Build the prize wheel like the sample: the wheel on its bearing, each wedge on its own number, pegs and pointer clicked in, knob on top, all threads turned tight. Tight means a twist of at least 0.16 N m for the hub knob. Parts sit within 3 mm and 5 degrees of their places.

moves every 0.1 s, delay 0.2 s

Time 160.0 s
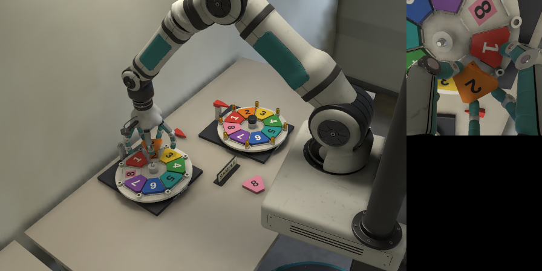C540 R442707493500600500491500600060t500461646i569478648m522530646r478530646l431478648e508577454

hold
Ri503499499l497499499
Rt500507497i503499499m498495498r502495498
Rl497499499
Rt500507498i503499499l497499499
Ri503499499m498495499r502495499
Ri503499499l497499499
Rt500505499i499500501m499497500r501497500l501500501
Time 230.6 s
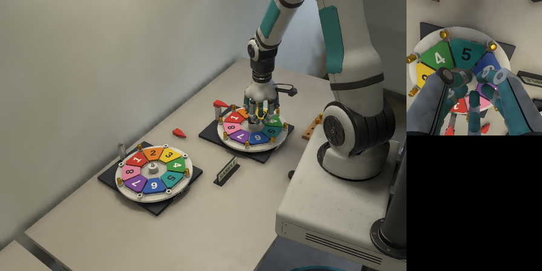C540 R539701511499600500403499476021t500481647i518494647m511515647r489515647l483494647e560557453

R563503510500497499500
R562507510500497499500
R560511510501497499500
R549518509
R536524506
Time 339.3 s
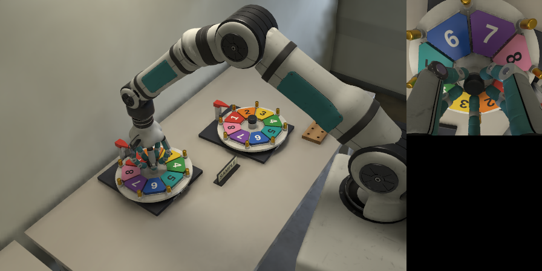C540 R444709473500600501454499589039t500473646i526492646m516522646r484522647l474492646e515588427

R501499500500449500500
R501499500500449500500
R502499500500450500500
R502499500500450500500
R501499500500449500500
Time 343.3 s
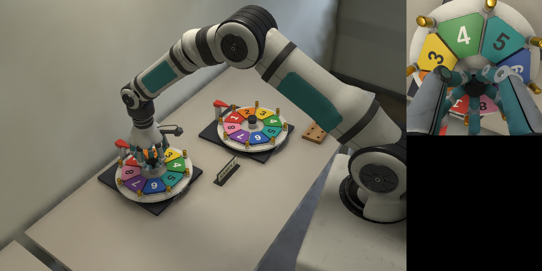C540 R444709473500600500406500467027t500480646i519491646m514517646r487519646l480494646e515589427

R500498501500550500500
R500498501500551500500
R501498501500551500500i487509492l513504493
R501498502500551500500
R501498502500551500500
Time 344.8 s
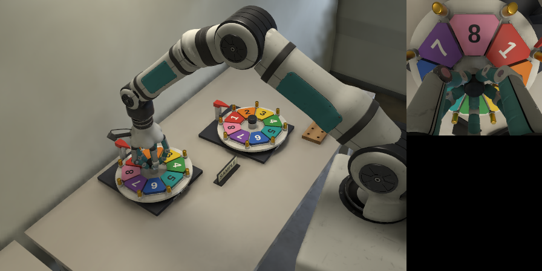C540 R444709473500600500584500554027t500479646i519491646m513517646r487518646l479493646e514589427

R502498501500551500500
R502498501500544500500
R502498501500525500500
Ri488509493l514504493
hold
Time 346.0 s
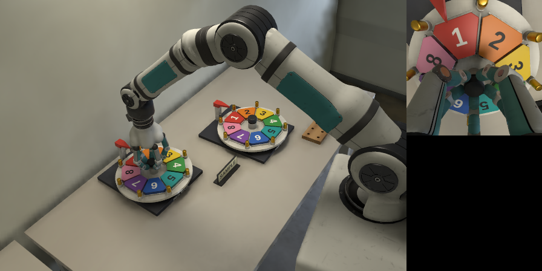C540 R444709473500600500595500468031t500477646i520490646m514518647r485519646l477492647e515589427

R502499500500478500500t500497499i504499499m502503499r499503499l497499499
R501499500500459500500m502502499r499503499
R501499500500451500500t500497500i502499500
R501499500500449500500t500499500r499500500
R501499500500449500500i501501501m501501501l500500501
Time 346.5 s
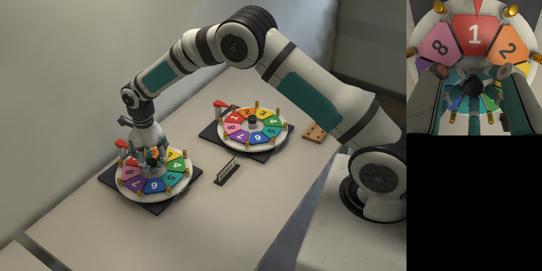C540 R444709473500600500598500520036t500474646i524490645m515520646r484522646l475491646e515589427

R501499500500450501500t500499501i502502501r500500501
R501499500500450500500l500501501
R501499500500449500500m500501500
R501499500500449500500
R501499500500450500500i501500500
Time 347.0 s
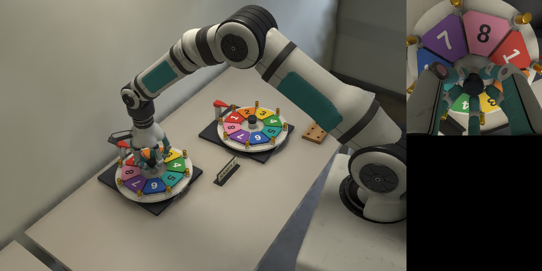C540 R444709473500600500539500592039t500473647i525491647m516522647r484522647l474492647e515589427

R501499500500450500500
R501499500500449500500
R501499500500449500500
R501499500500449500500
R501499500500450500500
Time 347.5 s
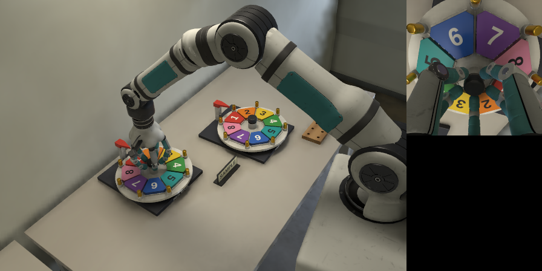C540 R444709473500600500446500584039t500473647i526491647m516522647r484522647l474492647e515589427

R501499500500450500500
R501499500500449500500
R502499500500449500500
R502499500500450500500
R501499500500450500500
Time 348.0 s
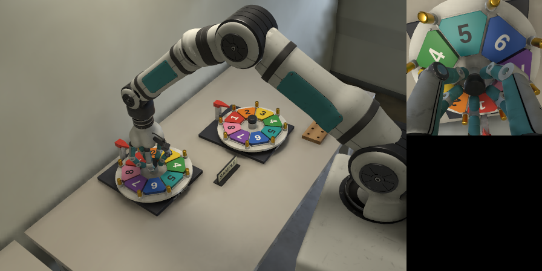C540 R444709473500600500400500503039t500473647i526491647m516522647r484522647l474492647e515589427

R501499500500449500500
R501499500500449500500
R501499500501450500500
R501499500501450500500
R501499500500449500500
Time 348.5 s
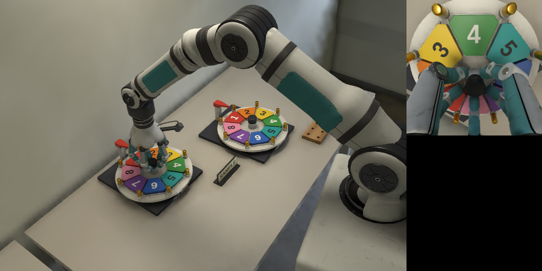C540 R444709473500600500441500419039t500473647i526491647m516522647r484522647l474492647e515589427

R501499500500449500500
R501499500500450500500
R501499500500450500500
R501499500500449500500
R501499500500456500500
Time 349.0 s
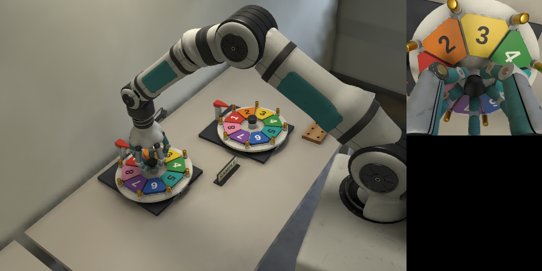C540 R444709473500600500533500405039t500473647i526491647m516522647r484522647l474492647e515589427

R501499500500475500500
hold
hold
Rt500501500i499500500l501500500
Rt500505500i496502500m498497500r502497500l504501500
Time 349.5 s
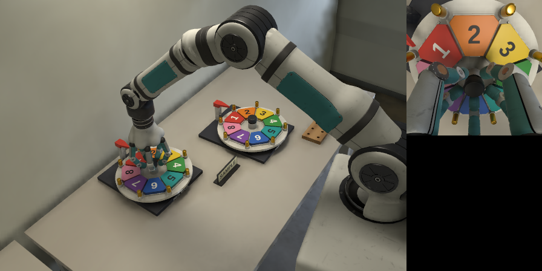C540 R444709473500600500568500427039t500473647i526491647m516522647r484522647l474492647e515589427

R501499500500501500500t500505500i495502500m497496500r503496500l505501500
R501499500500505500500t500505500i495502500m497496500r503496500l505502500
R501499500500522500500t500506500i495502500m497496500r503496500l505502500
R502499500500541500500t500501500i495502500m500499500r500499500l501500500
R502499501500550501500t500503499i497501499m498498499r501497499l503500499
R501500500500551501500t500507496i492502495m494493495r505491495l509502495
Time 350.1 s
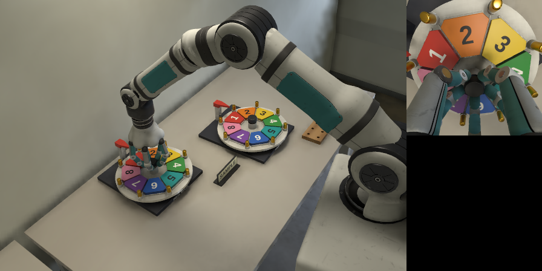C540 R444709473500600500540500409031t500478648i521493648m514519647r487520648l478494648e515589427

R501499500500551500500t500511495i488504493m491488493r508486492l516504492
R501499500500551500500t500512494i485505492m490487492r510484491l518505491
R501499501500551500500r509485491
R501498501500551500500l516504491
R501498501500551500500i486506492r507485492l516504492
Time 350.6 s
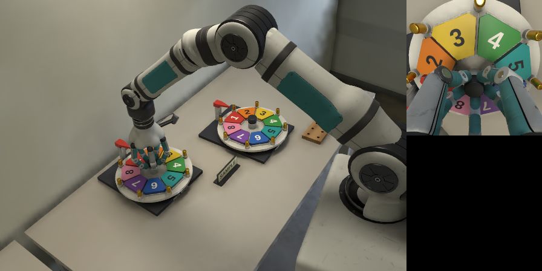C540 R444709473500600500447500415028t500479647i519493646m513518646r488520647l480494647e515589427

R500498501500550500500
R500498501500550500500
R501498501500551501500
R501498501500551501500
R501498502500551500500i486507492m489488492r506484492l516503492
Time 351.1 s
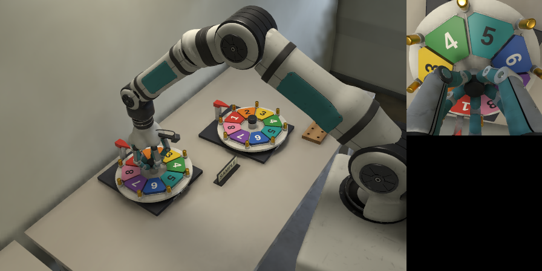C540 R444709473500600500400500496028t500479647i519493646m514517646r488520646l480494647e515589427

R501498502500551500500
R501498502500551500500
R501498502500551500500
R501498502501550500500
R502498502501550501500
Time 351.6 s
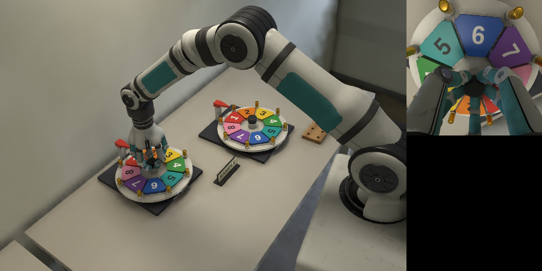C540 R444709473500600500440501580028t500479647i519493646m513517646r488519646l480494647e514589427

R502498502500551501500
R502498502500551500500
R502498502500551500500
R502498502500551500500i486508492m490489493r506485492l516505491
R502498502500551500500
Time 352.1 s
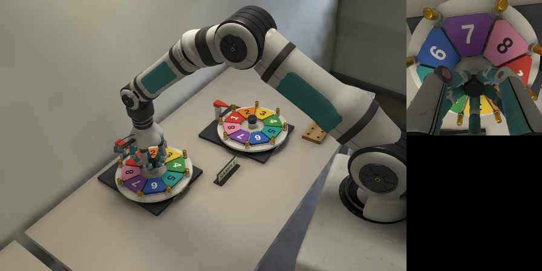C540 R444709473500600500532500595027t500479647i519493646m513517646r488519646l480493647e514589427

R502498501500551500500
R503498501501551500500
R503498501501550500500
R502499501500550500500
R502499501500551500500
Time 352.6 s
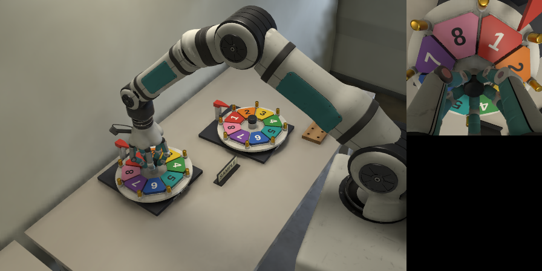C540 R444710473500600500596500527027t500479647i519494646m512517646r487519646l479493647e515589427

R502498500500545500500
R502498500500525500500i487507492m492488493l516506491
hold
hold
Rt500510495i489506493m493490494r506486493l515505492
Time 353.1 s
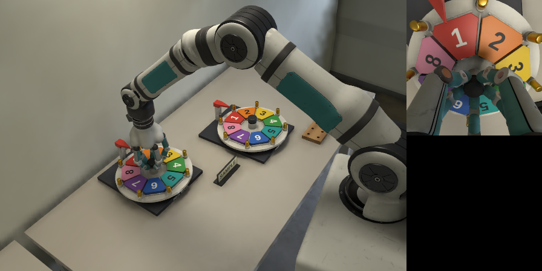C540 R444710473500600500594500467028t500479647i519494646m512518646r487519647l479493647e515589428

Rt500505498i495503497m497495497r503494497l507503497
Rt500499500i500500501m500500501r500501500l500500501
R502498500500499500500i501500500m500501500l499500500
Rm500501500r499500500
R501500500500496500500t500500499i501500499m500501499r499500499l499500499
R501499500500478500500t500499499i502500499m501501499r499501499l499500499
R501499500500459500500t500495499i505498499m503503499r497504499l496499499
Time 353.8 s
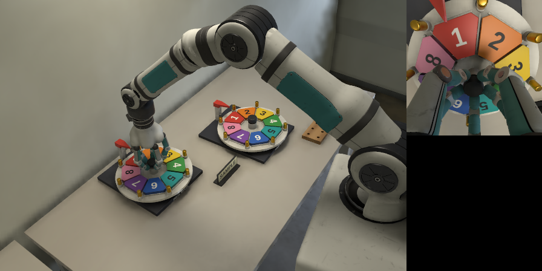C540 R444709473500600500595500469031t500477647i521493647m513519647r486520647l477492648e515589427

R501499500500450500500t500495499i505498500m503503500r498504500l496499499
R501499500500448500500t500497500r499502501
R501499500500448500500r500500501l499500500
R501499500500448500500
R501499500500448500500t500501500l501500500
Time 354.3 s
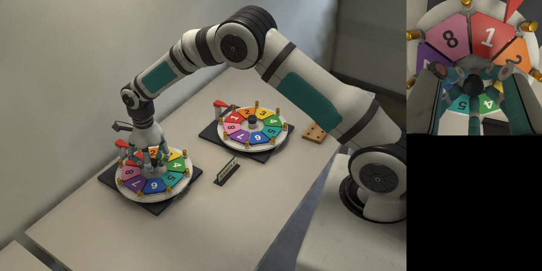C540 R444709473500600500588500548040t500472646i526491646m515522646r483523647l473491646e515589427

R501499500500448500500
R501499500500447500500
R501499500500447500500
R501499500500448500500
R501499500499448500500
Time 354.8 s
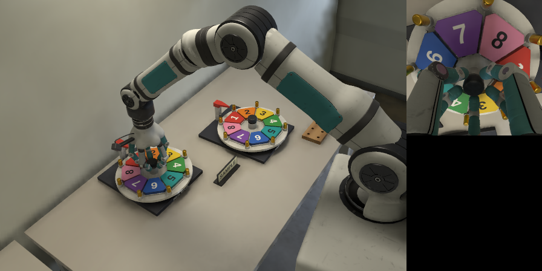C540 R444709473500600501507499600039t500473646i526491646m516522646r484523647l474491646e515589427

R501499500499448500500
R502499501500448500500
R502499500500447500500
R501499500500447500500
R501499500500448500500
